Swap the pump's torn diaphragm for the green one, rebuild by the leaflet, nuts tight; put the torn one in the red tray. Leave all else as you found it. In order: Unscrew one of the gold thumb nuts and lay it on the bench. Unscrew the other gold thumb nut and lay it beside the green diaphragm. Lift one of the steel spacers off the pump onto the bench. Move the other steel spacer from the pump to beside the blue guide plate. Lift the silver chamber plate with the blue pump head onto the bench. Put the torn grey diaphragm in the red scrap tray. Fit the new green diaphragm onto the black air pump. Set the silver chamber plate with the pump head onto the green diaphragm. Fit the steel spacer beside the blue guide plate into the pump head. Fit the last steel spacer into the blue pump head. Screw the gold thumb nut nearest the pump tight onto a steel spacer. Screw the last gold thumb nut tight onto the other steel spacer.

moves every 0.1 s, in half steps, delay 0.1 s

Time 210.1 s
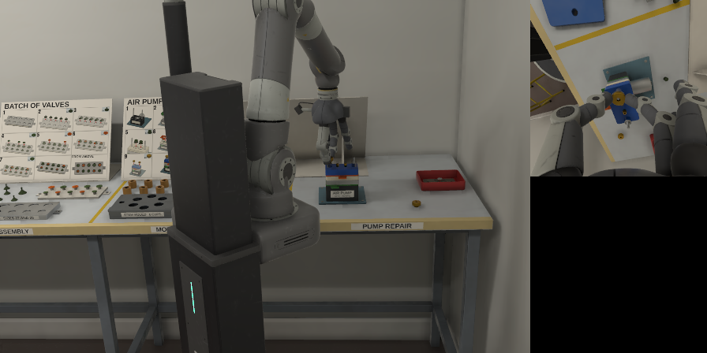C519 R540643694500600500557500582019t500478675i530599675m500520677r470608670e505524616

R500500500498596500500
R500500500500596500500
R500500500500596500500
R500500500500598500500
R500500500500598500500
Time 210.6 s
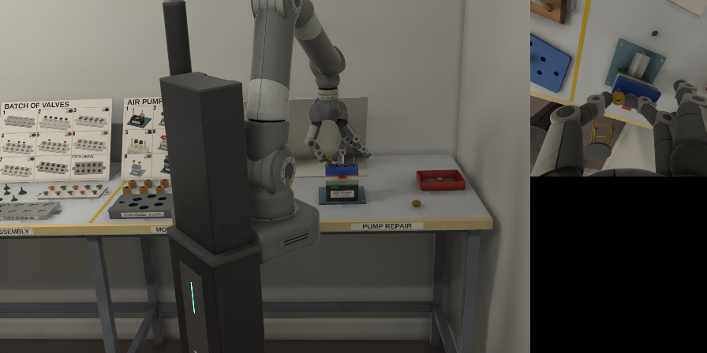C519 R540644694500600499600500503019t500478675i530599675m500520677r470608670e505524617

R500500500500596500500
R500500500500596500500
R500500500500598500500
R500500500500598500500
R500500500500596500500
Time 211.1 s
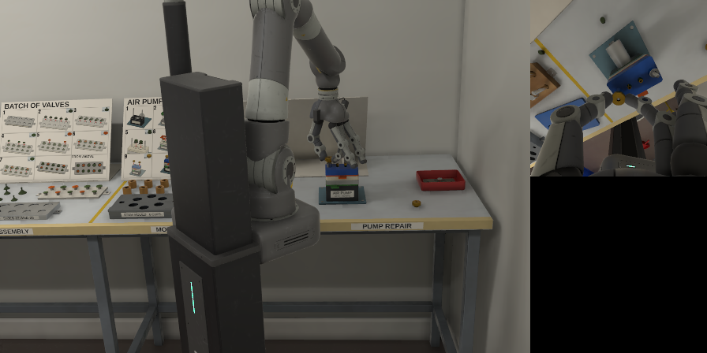C519 R540644694500600500561500421019t500478675i530599675m500520677r470608670e504524617

R500500500500596500500
R500500500500596500500
R500500500500596500500t500519492m500471487
Rt500508498m500487496
R500502500500496500500t500499500m500500501
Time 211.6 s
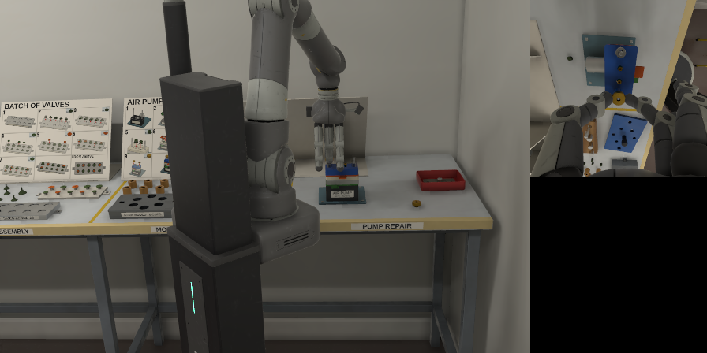C519 R540644694500600500478500403019t500478675i530599675m500520677r470608670e503524618

R500504500500448500500t500498500m500502500
R500504500500416500500t500497500m500503500
R500502500500402500500t500496499m500503499
R500500500500402500500t500495500i500510494m500504500r500507495
R500500500500402502500i500518489m500504500r500508494
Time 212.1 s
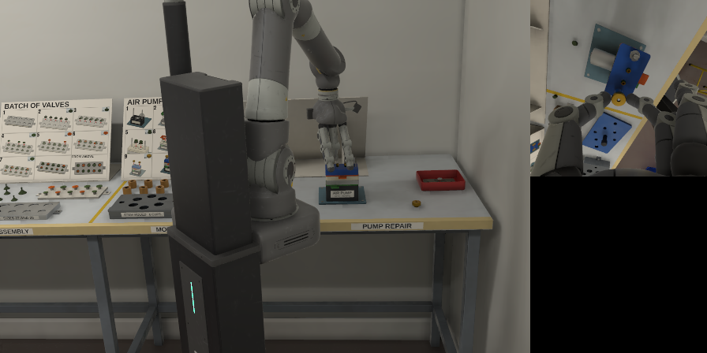C519 R540644694500600499540500408027t500473675i530600675m500524677r470608670e504524618

R500500500500402502500t500497501i500518487m500503501r500508494
R500498500500404500500i500512491r500507494
R500498500502404500500i500509492r500508493
R500500500502402502500i500507495m500501500r500507494
R500500500500402502500
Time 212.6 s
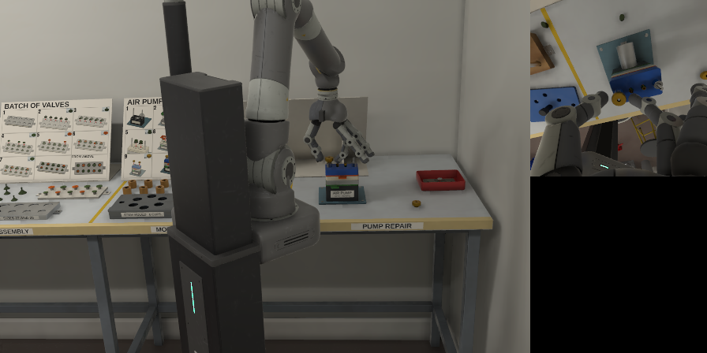C519 R540644694500600500598500478035t500470676i530621660m500528678r470621660e505524617

R500500500500402500500
R500500500500404500500r500501499
R502500498500404500500
R500500500500402500500
R500500500500402500500
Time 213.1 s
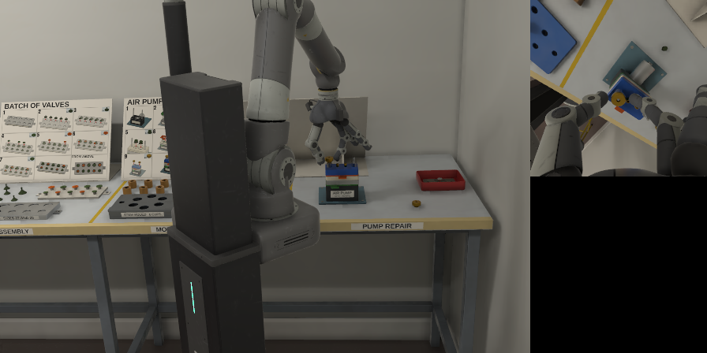C519 R540644694500600500575501566035t500470676i530624657m500528678r470624657e506524617

R500500500500404502500
R500500500500404502500
R500498500500402500500
R500498498500402500500
R500500498500404500500
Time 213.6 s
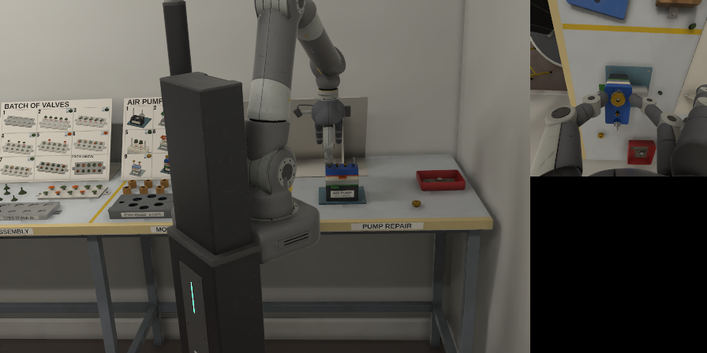C519 R540644694500600499491501600035t500470676i530624657m500528678r470625657e507524616

R502500500500404500500
R500500500500404500500t500502500m500498500
R500500500500404502500t500505500m500495500
R500500500500402502500
R502500500500402500500t500505500m500495500
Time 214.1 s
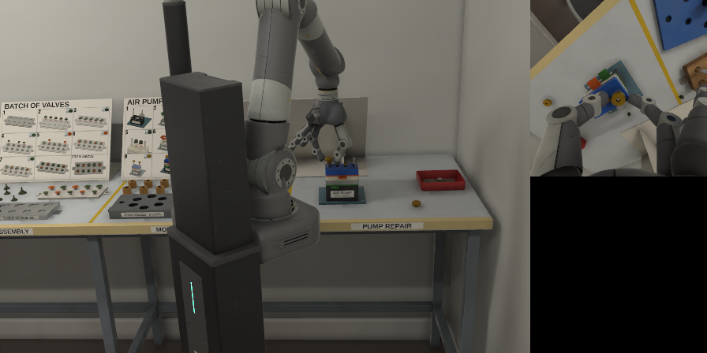C519 R540644694499600499414500552030t500472676i530624657m500526678r470625657e508524616

R500500500502402500500t500505500m500495500
R500500500500430500500t500505500m500495500
R500500500500484500500t500501500m500499500
R500500500500534500500t500508497i500498502m500487495r500497502
R500500500500572500500t500516493i500493505m500473488r500493506
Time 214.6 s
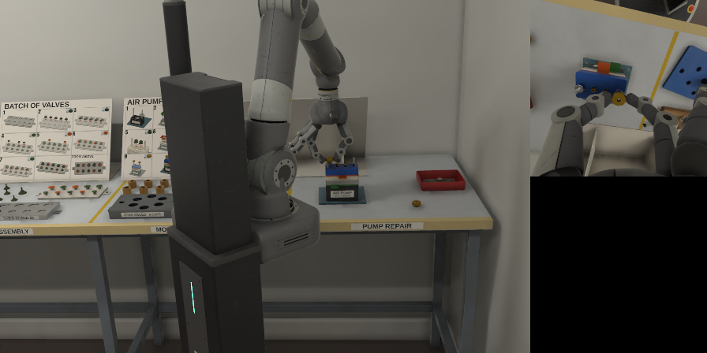C519 R540644694500600500400500502023t500476676i530624657m500522679r470625657e509524616

R500500500500592500500t500524489i500493506m500464481r500493506
R500498500500598500500i500492506r500492506
R500498500500598500500t500523490i500492506m500465483r500492506
R500498500500598498500i500492506r500492506
R500498500500598498500i500492505r500492505
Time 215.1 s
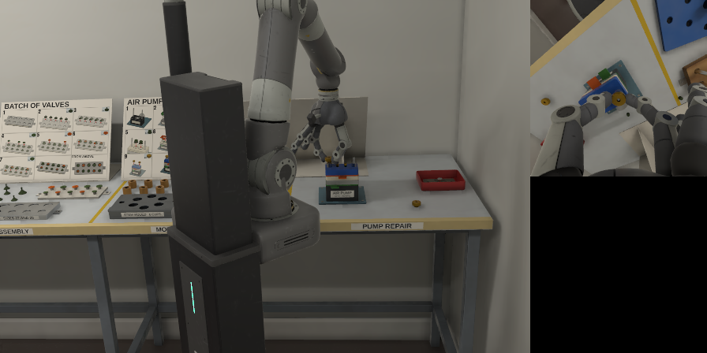C519 R540644694499600500438500578019t500478675i530613666m500520677r470613666e507524616

R500498500500598500500i500492505r500492505
R500498500500598500500i500492505r500492505
R500498500500596500500i500492505r500492505
R500498500500596500500
R500498500500598500500
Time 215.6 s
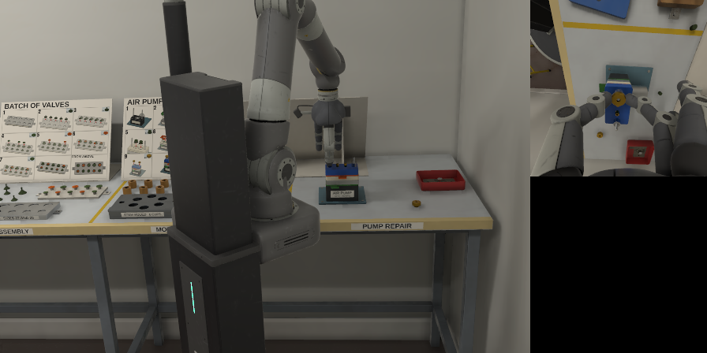C519 R540644694500600500526500597019t500478675i530601674m500520677r470601674e506524616

R500498500500598500500
R500498500498598500500
R500498500498598500500
R500498500500596500500
R500498500500596498500
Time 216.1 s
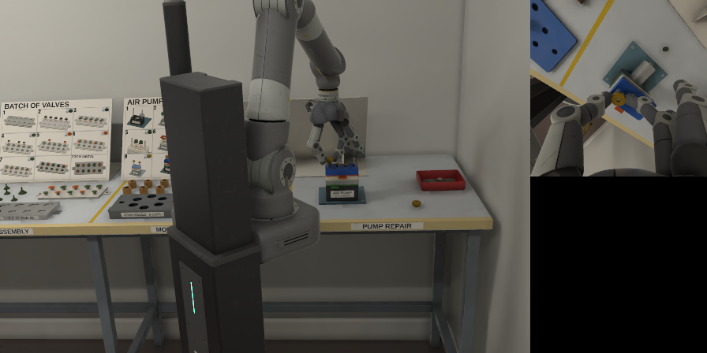C519 R540644694499600499593501536019t500478675i530599675m500520677r470599675e506524617

R500498500500598500500
R500498500500598500500
R500498500500598500500
R500498502500598500500
R500498500500598500500
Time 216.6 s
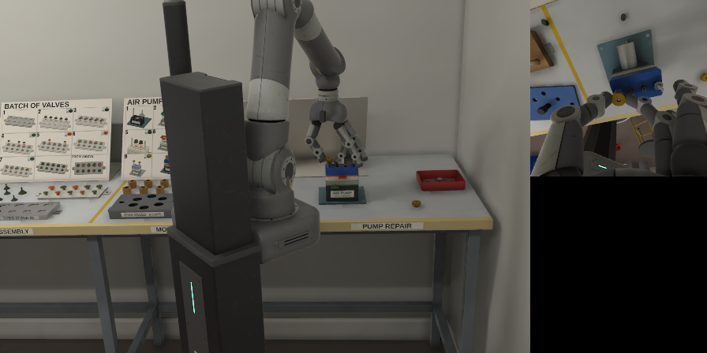C519 R540644694499600500584500446019t500478675i530599675m500520677r470599675e505524618

R500498500500596500500
R500498500500596500500
R500498500500598498500
R500498500498598498500
R500496500500590500500
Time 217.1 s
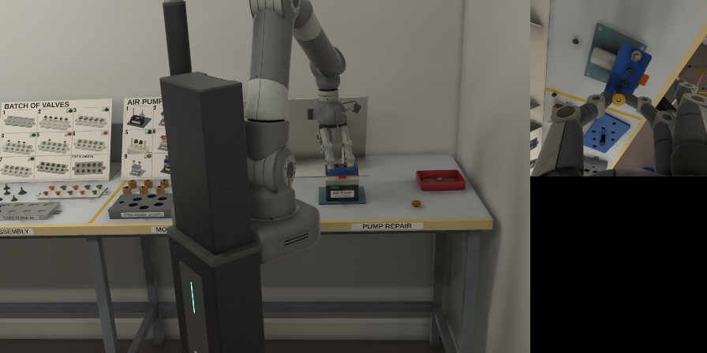C519 R540644694500600499506499400019t500478675i530599675m500520677r470599675e504524618

R500498500500556500500
R500498500500520500500
hold
hold
hold
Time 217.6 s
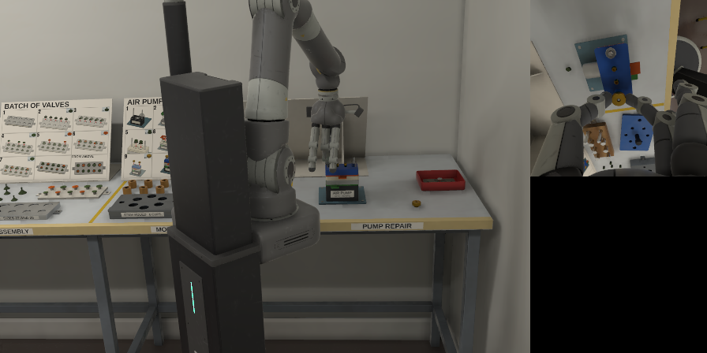C519 R540644694500600499472499404019t500478675i530599675m500520677r470599675e504524618

hold
R500496500
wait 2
R500496500500484500500t500512496m500481493
R500496500500464500500t500499500m500499500
R500498500502438500500t500498500m500501500
R500498500502414500500t500497500m500502500
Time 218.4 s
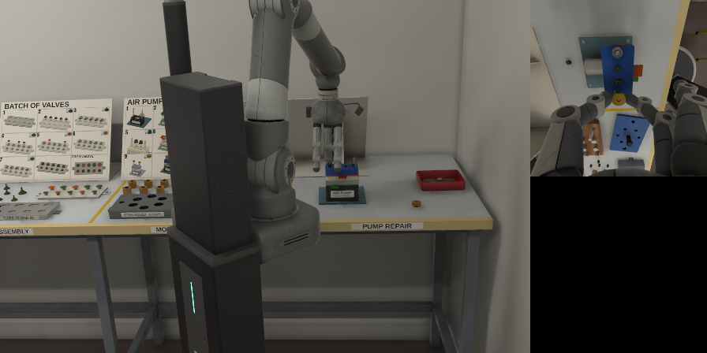C519 R540644694500600499498499400023t500476676i530599675m500522678r470599675e504524618

R500498500500404500500t500497499m500502499
R502500500500402502500t500495500i500507496m500505499r500507496
R500502500500402502500i500514491m500505500r500515491
R500500498500402500500t500496501i500518488r500519487
R500500498500402500500i500517488r500516488
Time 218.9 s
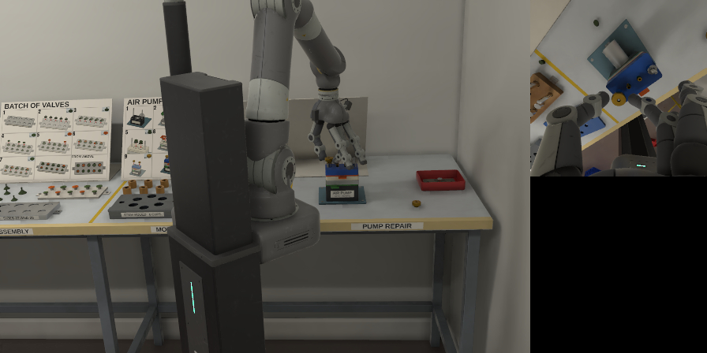C519 R540644694500600499580500440033t500471675i530611668m500528678r470612667e505524617

R500500500500404502500i500512491r500510492
R500500500500404502500i500507494r500507494
R500500500500402500500
R500500500500402500500i500502498
R500500500500402502500i500503497
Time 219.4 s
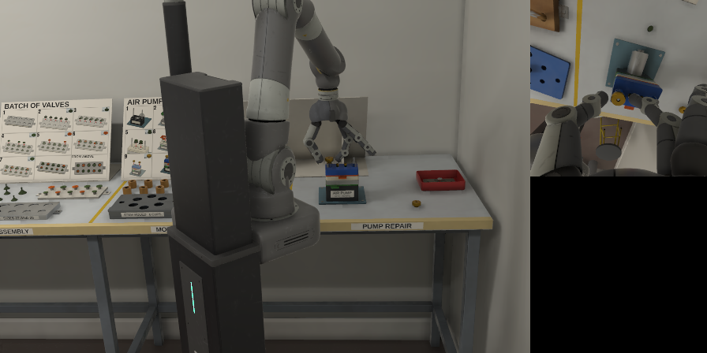C519 R540644694500600499596500528035t500470676i530622660m500528678r470624658e506524617

R500500500500404502500
R500498498502404500500
R500498498502402500500i500504496
R500500500500402500500
R502500500500404500500
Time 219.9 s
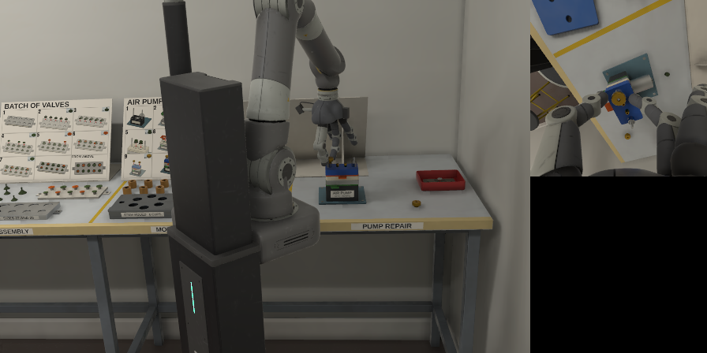C519 R540644694500600500534500594035t500470676i530622659m500528678r470624657e507524616

R500500500500404500500
R500500498500402500500
R500500500500402500500
R500500500500402502500
R500500500500404500500t500504500i500503497m500496500e498500504
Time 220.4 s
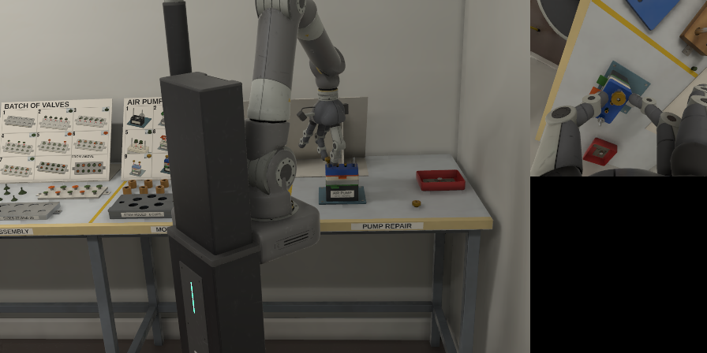C519 R540644694499600500444500583035t500470676i530622659m500528678r470624657e508524616

R500500500500404500500t500505500m500495500
R500500500500402500500t500505500
R502500500500404500500t500505500m500495500
R500500500500404500500t500505500m500495500
R500498500500438500500t500505500m500499500
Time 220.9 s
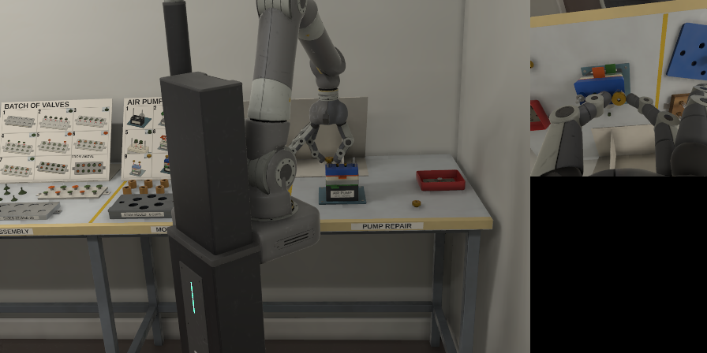C519 R540644694500600500400500504023t500476676i530621660m500522678r470624657e508524616

R500500500500494500500t500505498i500503497m500492497r500499501
R500500500500544500500t500514494i500499500m500478491r500494505
R500500500500578500500t500522490i500496503m500466483r500493506
R500498500500594500500t500523489i500494505m500465482r500492506
R500498500500598500500t500524490i500495504m500464483r500492506
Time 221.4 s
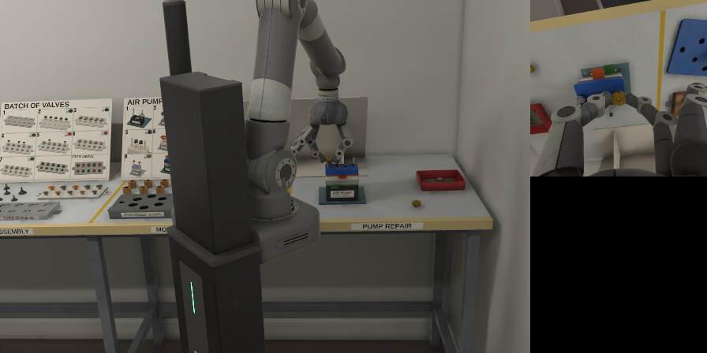C519 R540644694499600500410500545019t500478675i530614666m500520677r470617663e508524616

R500498500500598500500t500523490i500496503r500492506
R500498500500598500500r500492505
R500498500498598500500i500497502r500492505
R500498500498598498500r500492505
R500498500500598498500r500492505
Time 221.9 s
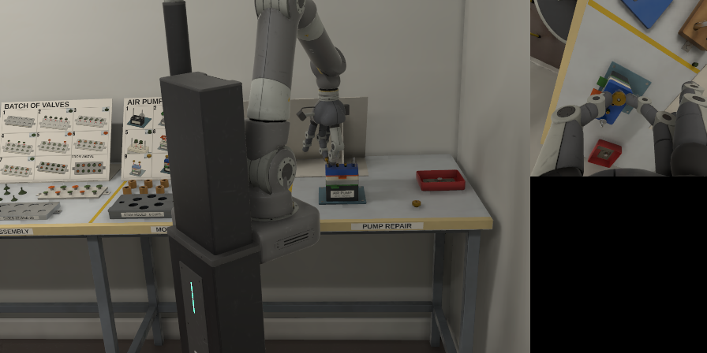C519 R540644694499600499484501599019t500478675i530608670m500520677r470605671e507524617

R500498500500596500500i500499500r500492504
R500498500500596500500
R500498500500598500500i500497502r500496502
R500498500500598500500i500494503r500497501
R500498502498596500500
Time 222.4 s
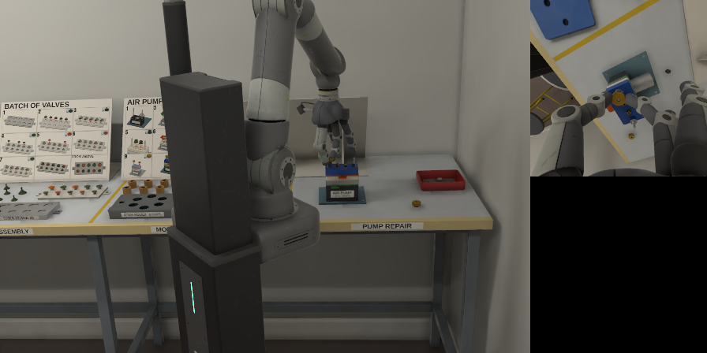C519 R540644694499600500570500572019t500478675i530605672m500520677r470597676e506524617

R500498502498598500500
R500498500500598500500i500496502
R500496500500598498500i500495502
R500498500500598500500
R500498500500598500500i500496501m500465482
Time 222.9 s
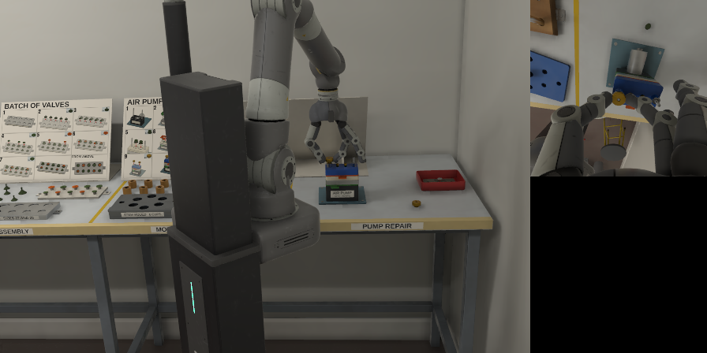C519 R540644694500600500599500485019t500478675i530597675m500520678r470595676e505524617

R500496500500596500500
R500498500500596500500
R500498500500598500500
R500496500500598500500
R500496500500598500500
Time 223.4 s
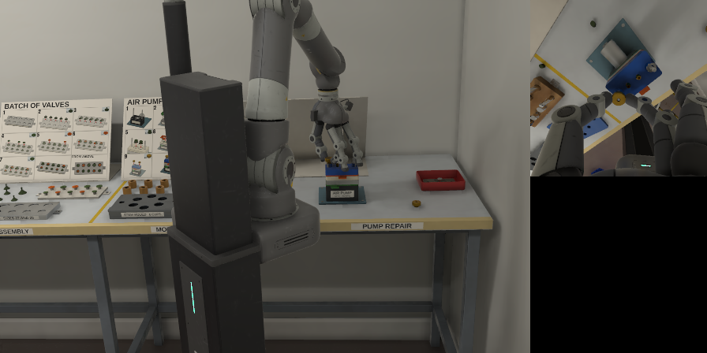C519 R540644694500600500547500412019t500478675i530594676m500520678r470595676e504524618

R500498500500598500500
R500498500500598500500
R500496500500580500500t500516494m500476490
R500498500500528500500t500504499m500494498
R500498500500474500500t500499500m500501500
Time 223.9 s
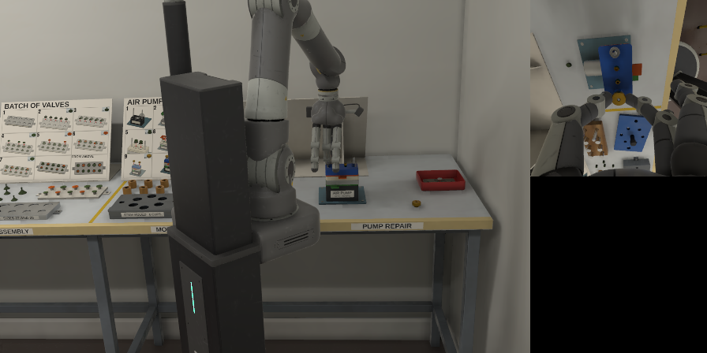C519 R540644694499600500478500402020t500478676i530594676m500521678r470595676e503524618

R500498500500434500500t500498500m500502500
R500500500500410500500t500497500m500502500
R500500500500402500500t500495500i500504498m500504500r500504498
R500500500500402500500t500494500i500517491m500505500r500515492
R500500498500404502500i500520489r500520489
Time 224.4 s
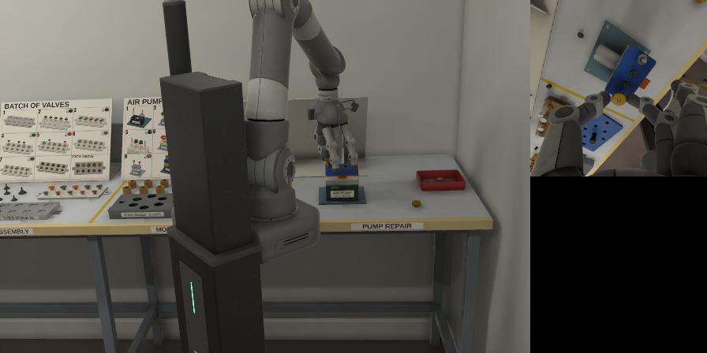C519 R540644694500600499555499416031t500472676i530600673m500526678r470600673e504524618

R502500498500404502500i500516490r500519488
R500500500500402500500i500514490r500514489
R500500500500402500500r500510492
R500500500500402502500i500508494
R500500500500402502500
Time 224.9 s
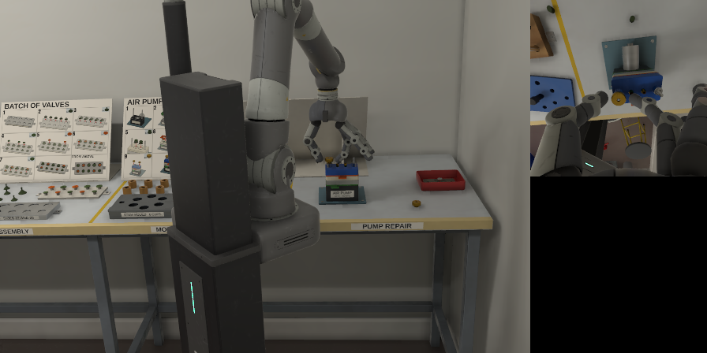C519 R540644694500600499600500495036t500470676i530623659m500528678r470624658e505524618

R500500500502404502500r500501499
R500498498502404500500
R500498498500404500500
R500500500500402500500
R502502500500402500500
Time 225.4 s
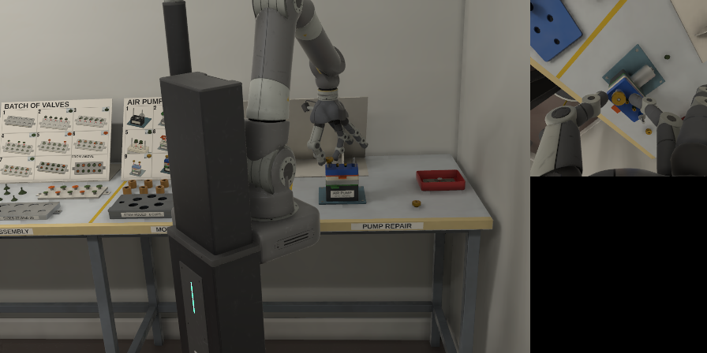C519 R540644694500600500563500578036t500469676i530625657m500528678r470625657e506524617

R500500500500402500500
R500500500500404500500
R500500500500404500500
R500500500500402502500
R500498500500402502500
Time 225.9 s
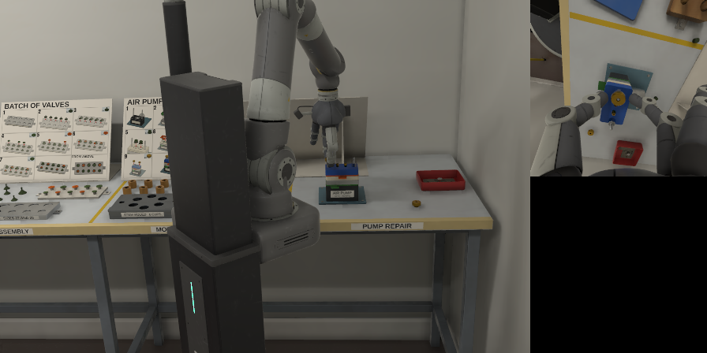C519 R540644694499600500474500597036t500469676i530625657m500528678r470625657e507524616

R500500500500404500500
R500500500500404500500t500505500m500495500
R500500500500404500500
R502500500500404500500t500505500m500495500
R500500498500402500500t500505500m500495500
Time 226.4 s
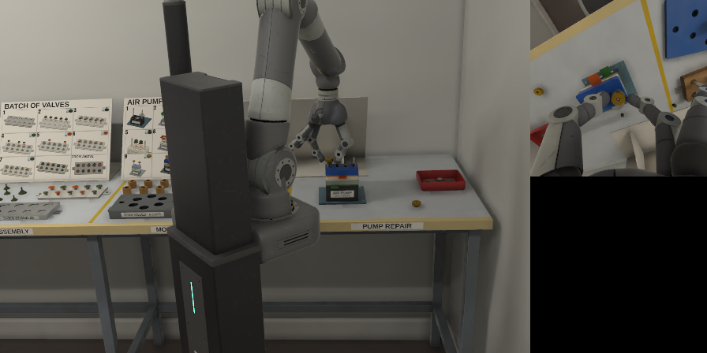C519 R540644694500600499407500537027t500474676i530625657m500524678r470625657e508524616

R500500500500406500500t500505500m500495500
R500500500500438500500t500502500m500495500
R500500500500476500500t500506498i500499501m500489496r500498502
Rt500515494i500496504m500476489r500493506
Rt500524489i500492507m500464481r500493506
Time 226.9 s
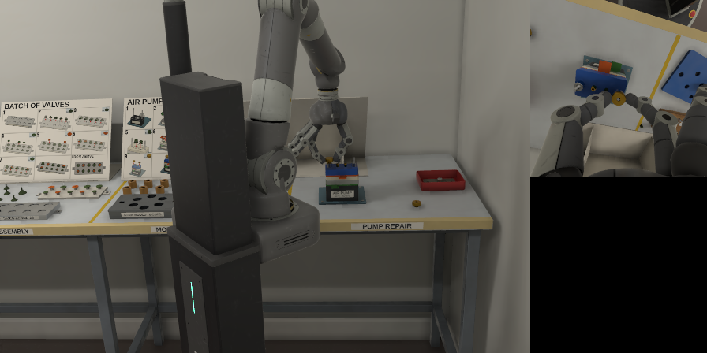C519 R540644694500600499401500490020t500477676i530623658m500520678r470622659e509524616

Rt500524489i500491507r500492506
Rt500524490i500492506m500464482r500492506
R500498500500506500500i500492506r500492506
R500498500500520500500i500492505r500492505
R500498500500542500500i500492505r500492505
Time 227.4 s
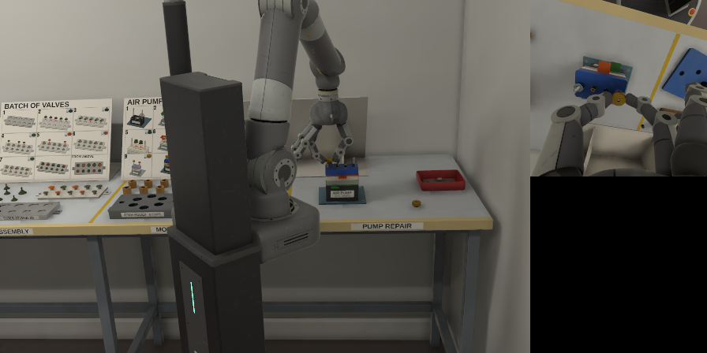C519 R540644694500600499400500497019t500478675i530610668m500520678r470610668e509524616

R500498500500570500500i500494504r500492505
R500498500500590500500i500493504r500492505
R500498500500596498500i500495503r500493504
R500498500500596498500
R500498500500598500500
